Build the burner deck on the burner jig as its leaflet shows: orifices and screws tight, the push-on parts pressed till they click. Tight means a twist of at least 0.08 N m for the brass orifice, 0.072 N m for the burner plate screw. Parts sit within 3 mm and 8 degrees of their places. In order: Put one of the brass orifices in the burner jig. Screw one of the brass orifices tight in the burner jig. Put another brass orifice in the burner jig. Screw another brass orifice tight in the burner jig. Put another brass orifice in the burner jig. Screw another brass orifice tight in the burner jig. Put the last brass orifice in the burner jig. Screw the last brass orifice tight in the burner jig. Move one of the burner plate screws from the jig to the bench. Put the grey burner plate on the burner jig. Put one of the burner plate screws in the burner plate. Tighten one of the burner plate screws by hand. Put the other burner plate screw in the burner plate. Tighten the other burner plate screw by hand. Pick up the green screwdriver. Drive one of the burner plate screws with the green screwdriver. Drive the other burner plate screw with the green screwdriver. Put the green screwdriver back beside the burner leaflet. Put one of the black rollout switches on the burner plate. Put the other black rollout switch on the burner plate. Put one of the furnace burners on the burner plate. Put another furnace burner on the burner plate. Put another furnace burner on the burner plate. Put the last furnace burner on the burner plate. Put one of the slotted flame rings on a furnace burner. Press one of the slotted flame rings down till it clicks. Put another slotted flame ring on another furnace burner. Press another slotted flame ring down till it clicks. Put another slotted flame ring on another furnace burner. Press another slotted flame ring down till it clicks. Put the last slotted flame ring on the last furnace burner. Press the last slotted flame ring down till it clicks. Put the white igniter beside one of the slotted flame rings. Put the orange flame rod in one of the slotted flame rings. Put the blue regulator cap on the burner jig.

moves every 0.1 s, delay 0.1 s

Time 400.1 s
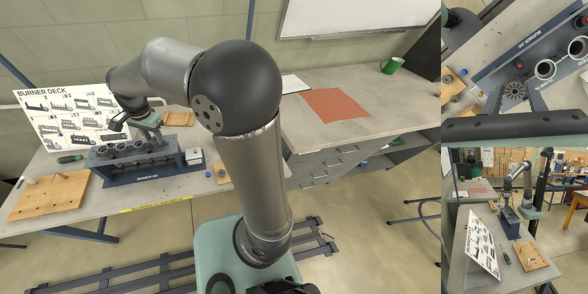C553 R439610341500600500405500530043e506524287

hold
R500497500
R500495501
R501494502
R501495502
R500497501
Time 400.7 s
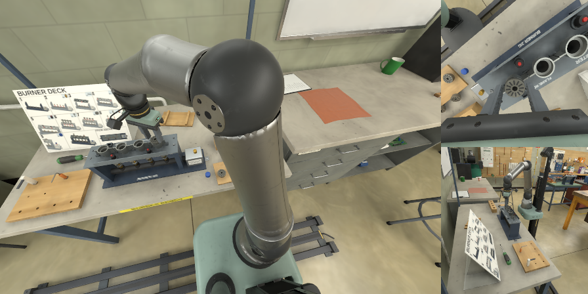C553 R440608342500600500405500530043e507524287

hold
hold
R500500500500500500472
hold
hold
hold
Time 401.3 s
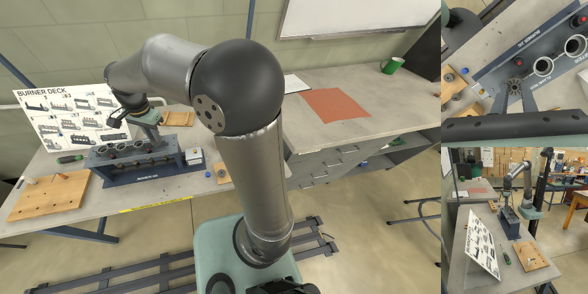C553 R439608342500600500405500530015e507524287

hold
R500502500
R500504500
R500504500
hold
hold
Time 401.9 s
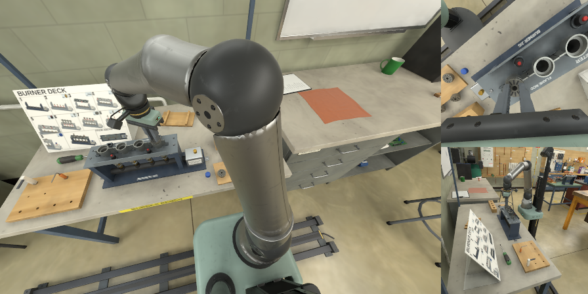C553 R439609342500600500405500530015e506524287

R500504500
R500507500
R500510500
R500512500
R500512500
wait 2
R500503500500500500500
R502494500
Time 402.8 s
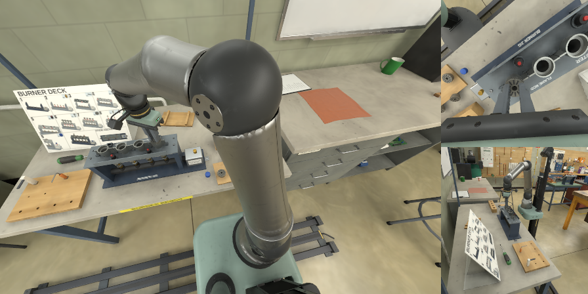C553 R439609342500600500405500530015e506524288

R510479501498497501500
R523469503495495502500
R539482505492492502500
R551500505489488502500
R556512506488487502500
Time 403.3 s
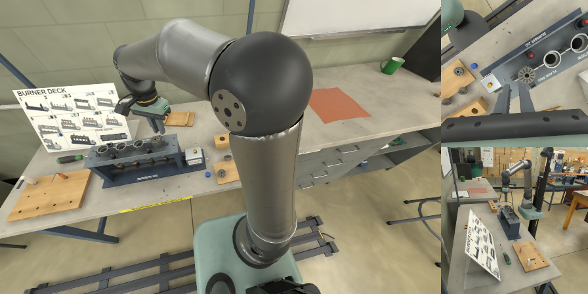C553 R450600343498600493403500522015e513521285

R556518506488488502500
R554523506488488501500
R552527506489488500534
R551530506489489499500
R550532506490489499500
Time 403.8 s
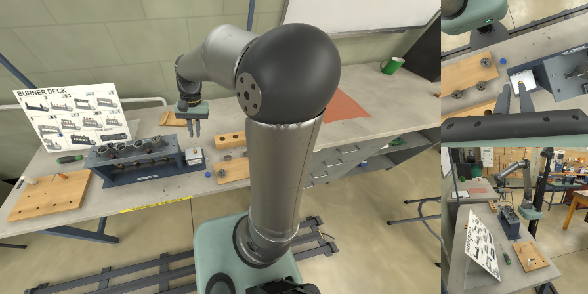C553 R480611347500595470400499499017e519521290

R547536506490490498500
R544539504491491498500
R538542504492492498500
R531542504494493498500
R519534503497496499500
